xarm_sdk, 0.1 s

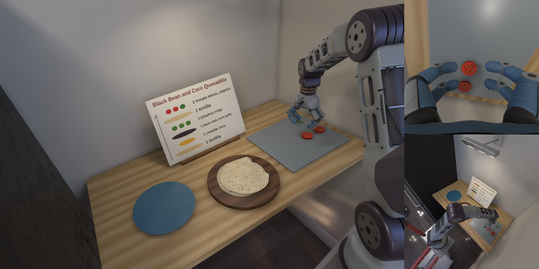R 745 -325 96, 0 1 -100, 99 14 0, 45, tips 18 -31 131, 18 31 131, -18 31 131, -18 -31 130. Camera 261 474 698, 71 -42 -57, -58 -80 -14
arm.set_servo_cartesian([744.7, -325.4, 95.6, 179.9, -0.5, 97.9])
arm.set_gripper_position(306)
arm.move_thumb(18.4, -30.7, 130.8)
arm.move_index(18.4, 30.6, 130.7)
arm.move_middle(-18.4, 31.0, 130.6)
arm.move_ring(-18.4, -31.2, 130.4)

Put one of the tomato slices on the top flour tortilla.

arm.set_servo_cartesian([744.2, -347.6, 77.5, 180.0, 0.0, 88.9])
arm.set_gripper_position(305)
arm.move_thumb(18.3, -30.8, 130.7)
arm.move_index(18.4, 30.4, 130.8)
arm.move_middle(-18.4, 31.0, 129.9)
arm.move_ring(-18.4, -31.2, 130.0)
